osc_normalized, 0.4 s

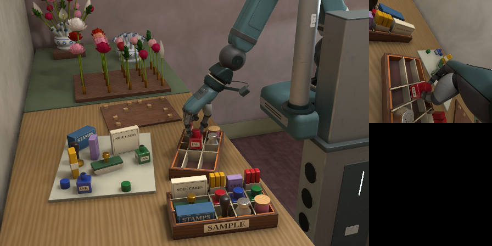R 44 441 97, 15 3 -99, -23 97 -1, 11, tips 16 29 124, 15 64 126, 7 45 62. Base. Camera -974 740 637, 87 -23 -44, -26 -96 -2

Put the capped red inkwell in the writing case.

[0.000, 0.004, -0.043, 0.000, 0.000, 0.000, 1.00, 0.000, 0.000, 0.000, 0.000, 0.000, 0.000, 0.000, 0.000, 0.000, 0.000, 0.000, 0.000]
